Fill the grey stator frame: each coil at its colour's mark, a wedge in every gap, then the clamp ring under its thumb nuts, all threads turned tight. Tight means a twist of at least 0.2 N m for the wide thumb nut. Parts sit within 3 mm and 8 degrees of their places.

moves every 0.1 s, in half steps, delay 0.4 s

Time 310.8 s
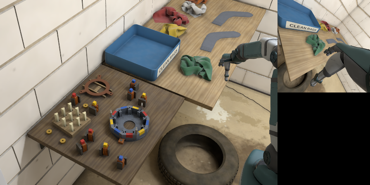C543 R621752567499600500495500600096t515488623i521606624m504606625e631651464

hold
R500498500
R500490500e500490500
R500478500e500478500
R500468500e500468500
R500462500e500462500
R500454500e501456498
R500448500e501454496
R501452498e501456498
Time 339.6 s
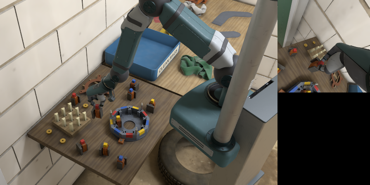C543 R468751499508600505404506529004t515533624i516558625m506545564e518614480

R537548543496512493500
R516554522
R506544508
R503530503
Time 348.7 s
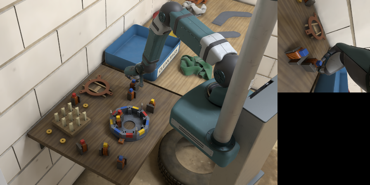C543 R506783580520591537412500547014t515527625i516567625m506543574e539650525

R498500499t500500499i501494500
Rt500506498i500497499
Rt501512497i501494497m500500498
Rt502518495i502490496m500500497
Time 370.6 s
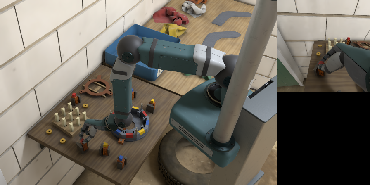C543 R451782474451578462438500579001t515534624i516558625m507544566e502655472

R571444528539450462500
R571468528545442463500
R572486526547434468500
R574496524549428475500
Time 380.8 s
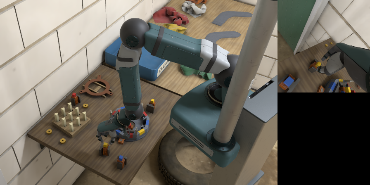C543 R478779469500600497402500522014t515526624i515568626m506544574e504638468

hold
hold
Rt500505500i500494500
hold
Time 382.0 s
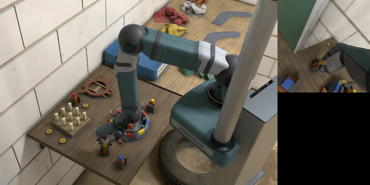C543 R477784469500600497402500521005t515532625i516560626m506544574e503643468

Rt501513496i502487496m500500497
Rm500500497
Rm500500497
R500498500499502502500
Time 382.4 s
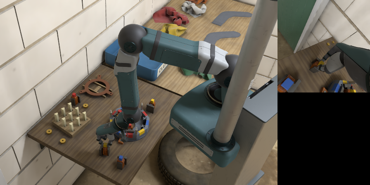C543 R477784469500600497402501521003t515533624i516559625m506544572e503643468

R501488502491514503500t502513496i502487495m500500497
R505478506481530507500
R508482509469550514500
R513492512458564523500m500500497
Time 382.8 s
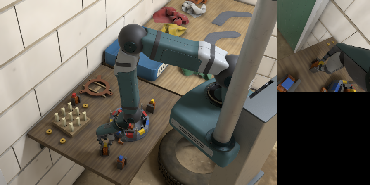C543 R477784469500600497402500521004t515533624i516558626m506544568e503643468

R515500513453566530500
R517502512456560535500
R519504508461552540500
R517504507464542542500
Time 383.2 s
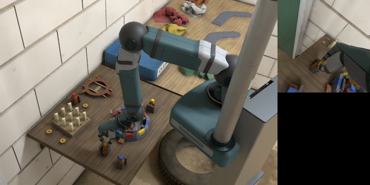C543 R477781470490598481411499546004t515533624i516558626m507544566e503642470

R513504506473530534500
R509504505482518524500
R506506502492508514500
R502508501
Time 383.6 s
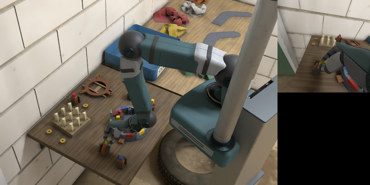C543 R480781471454581464438500578004t515533624i516559626m507544564e502653474

R500508500
R498508499
R492506493500498500500
R485506489500496500500t502510497i502490497
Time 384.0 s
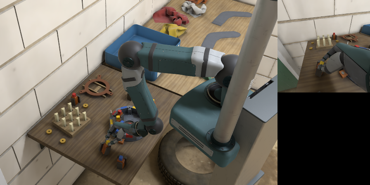C543 R480782471439569462448500585004t515533624i516558625m507544564e502664475

R486506492t500504499i500497499
Rt499499500i500502500
Rt499497500i499504500
Rt499496500i499506500
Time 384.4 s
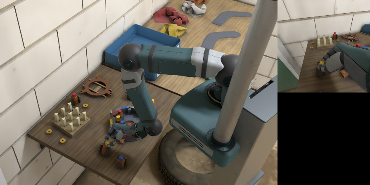C543 R479784471439569462447500585004t515533624i516558625m507544564e502666475

Rt499492500i499510500m500500502
Rt500495500i500508500m500499507
Ri500504500m500500505
Rm500500503
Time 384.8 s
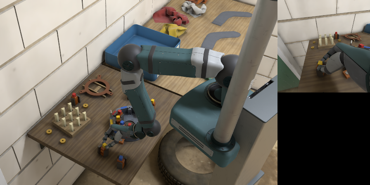C543 R478785470439569461446500584008t515530625i516561625m507544564e502666473

Rm500500502
hold
Rm500500502
Rm500500502
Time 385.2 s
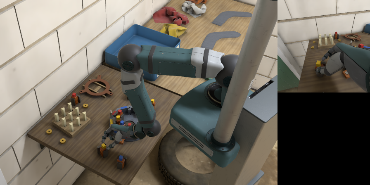C543 R478785470439569461446500584017t515524625i515569625m507544569e502666473

Rm500500502
Rm500500502
R501496498502498501500t500502500i500499500m499500503
R501474498511492497500t501506499i501495499m499500501
R501454498525482493500t500501500i500499500m500500502
R497458497548466487500t500501500
R498478493566452482500t500499500i499501500
R498490491575442481500
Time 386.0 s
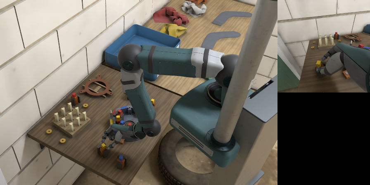C543 R478784470440570461445499584016t515525625i515569625m506543573e502666473

R499496489577440479500
R500496487577438481500
R502498486577436481500
R504500487578434484500
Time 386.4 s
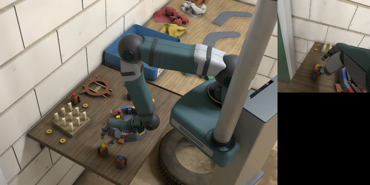C543 R478778470456587477424478561013t515527624i515568625m507543575e502655473

R506504487578434484500
R506504487577434486500
R507504490572438488500
R507504492557452492500
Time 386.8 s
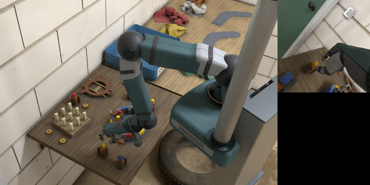C543 R479777469471595514405470505013t515527624i515567625m507543575e502650468

R506502495537468495500
R502502499520484498500
hold
hold
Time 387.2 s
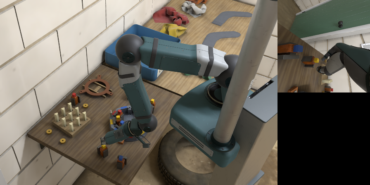C543 R480778468465581548413492451014t515527624i515567625m507543575e501649463

hold
hold
R489500497504496501500
R476502495509492505500
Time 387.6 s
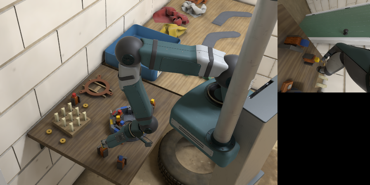C543 R481778468461575554419500441014t515527624i515567625m507543575e501650461

R476508495508492507500
R483514495507494506500
R490522497503496503500
R496528499
R500524500
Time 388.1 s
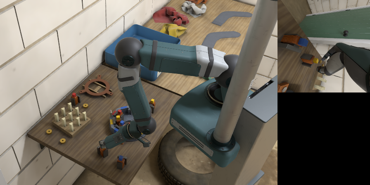C543 R477778467457572555421500438014t515527624i515567625m507543575e500651460

R501518498
hold
hold
R500500500
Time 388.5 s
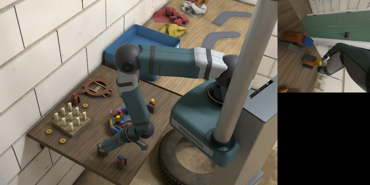C543 R475783467455570555423500437014t515527624i515567625m507543575e500656460

Rt500504500i500496500
hold
Rt500504500i500496500
Rt500504500i501496500
Ri501496500
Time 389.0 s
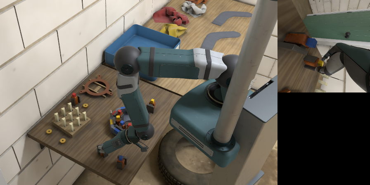C543 R475785467455570555423500437013t515527624i515567625m507543575e500659460

Rt500503500i501496500
Rt500499500i500496500
Ri500496500
Rt500501500i499500500
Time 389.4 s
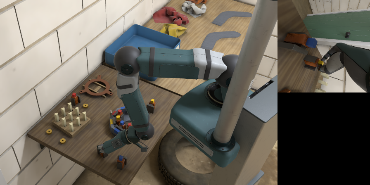C543 R475785467455570555423500437006t515532624i516562625m507543575e500659460

Rt500506499i500496499m500500499
Rt501511497i502491497m500500497
Rt501513496i502488495
Rm500500497
Rt501513496i502488496m500500497
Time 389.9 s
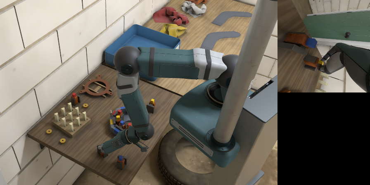C543 R475785467455570555423500437004t515532624i516559626m507543575e500659460

Rm500500497
Rm500500497
Rm500500497
R500490500
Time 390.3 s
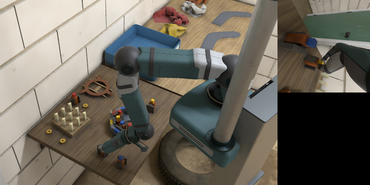C543 R475785467455570555423500437002t515534624i516558625m507543571e500659460

R500476500m500500497
R500452500
R502424501m500500497
R508404515497506497500
R516398536492516491500
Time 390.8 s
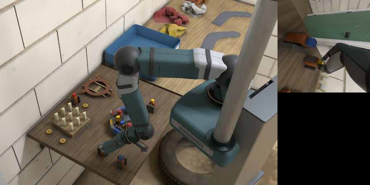C543 R475784467455570555423500437002t516534624i516558625m507544567e500658460

R528400567485528487500m500501498
R541402594478542483500
R550418611472554481500
R553444621470560483500
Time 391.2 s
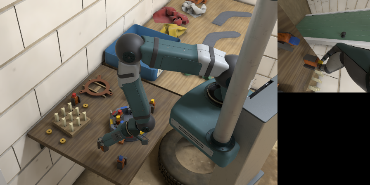C543 R476770467456571555422500438002t516534624i517558625m507544564e502643460

R554470625467566484500
R554486625466570488500
R555494627466574494500
R557496628465580500500
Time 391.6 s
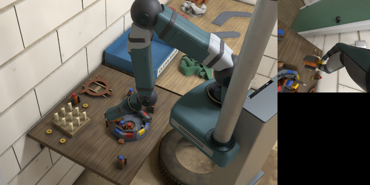C543 R484751484480583553408502462002t516534624i517558625m507545562e514616472

R556498619468576503500
R550502603474566505500
R537516572485542502500
R518536537499510498500
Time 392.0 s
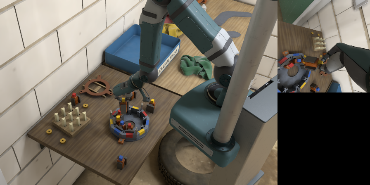C543 R496748508509594533401507509002t516534624i516558625m507545562e528607487

R507554512510486495500
R501564502514476494500
R501558498514478494500
R501542498509484497500
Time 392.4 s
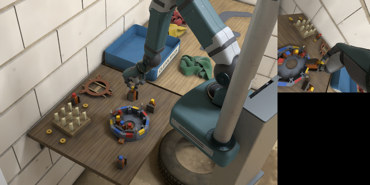C543 R506749527517598508414511550002t516534624i516558625m507545562e537607499

R501528498507490498500
R501524498
R501520498
R500516500
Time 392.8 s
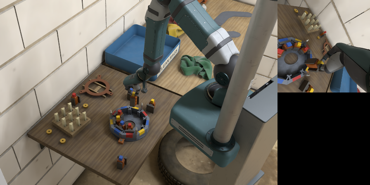C543 R507761529519597518409511540002t516534624i516558625m507545562e531619505

R500508500
R501502498
hold
hold
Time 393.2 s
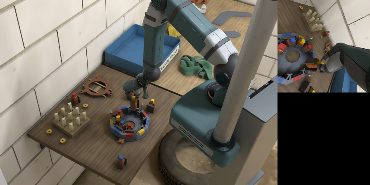C543 R507767528519596521407510536002t516534624i516558625m507545562e529624507

hold
hold
R499502498501498498500
R498506493501494498500
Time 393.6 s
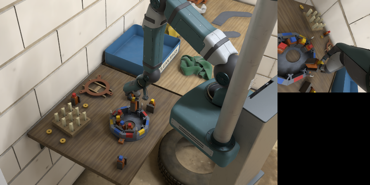C543 R507768528519596521407510536002t516534624i516558625m507545562e528626507

hold
hold
R500498500500500500500
hold
